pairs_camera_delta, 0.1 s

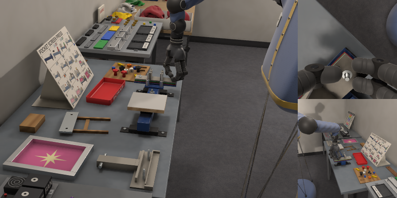R 119 -99 1925, -5 91 42, 54 38 -76, 13, tips 0 -19 159, 15 15 160, -15 18 160. Base. Camera 801, 5 -91 -42

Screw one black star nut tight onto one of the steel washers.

position x=+0 y=+0 z=+0 grip=+1 thumb thumb_x=+0 thumb_y=+0 thumb_z=+0 index index_x=+0 index_y=+2 index_z=+0 middle middle_x=+0 middle_y=+0 middle_z=+0
